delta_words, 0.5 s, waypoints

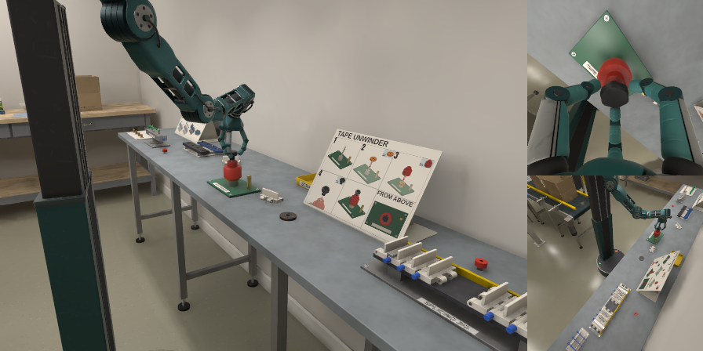R -127 367 1493, 0 100 0, 78 0 -62, 48, tips 0 -33 153, 28 16 152, -28 16 153. Base. Camera 517, 0 30 95, 100 0 0

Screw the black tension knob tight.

R up 1 away 1 ccw 48i500500500m499500500 B500500500
